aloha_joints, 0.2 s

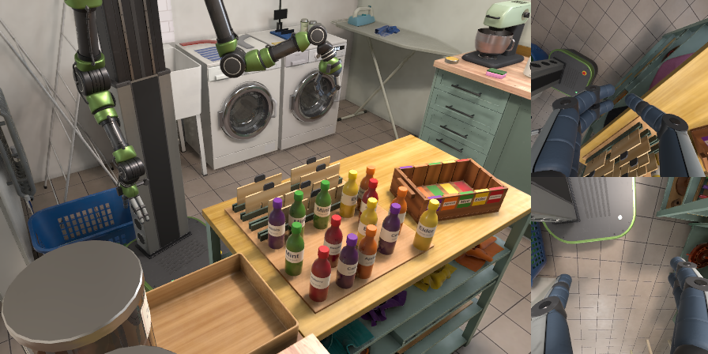R joints 3 -24 63 -2 -74 -1, 98 -223 696, 9 -1 -100, 100 -1 9, 126, tips 0 -75 146, 12 74 147, -12 74 147. L joints 40 9 107 9 -82 166, 450 513 1096, -8 -3 -100, 91 40 -8, 14, tips 0 16 145, 12 -15 146, -12 -15 146. Torso joints 829. Base. Camera 1351 -781 1731, -57 60 -56, 72 70 1
[0.695, 0.160, 1.874, 0.159, -1.437, 2.890, 0.11, 0.000, 0.016, 0.145, 0.012, -0.015, 0.146, -0.012, -0.015, 0.146, 0.051, -0.422, 1.108, -0.027, -1.291, -0.025, 1.00, 0.000, -0.075, 0.146, 0.012, 0.074, 0.147, -0.012, 0.074, 0.147, 0.829, 0.000, 0.000, 0.000]

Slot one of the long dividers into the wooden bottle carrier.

[0.695, 0.159, 1.876, 0.158, -1.438, 2.890, 0.11, 0.000, 0.016, 0.145, 0.012, -0.015, 0.146, -0.012, -0.015, 0.146, 0.055, -0.422, 1.108, -0.029, -1.290, -0.028, 1.00, 0.000, -0.075, 0.146, 0.012, 0.074, 0.147, -0.012, 0.074, 0.147, 0.829, 0.004, -0.005, -0.093]
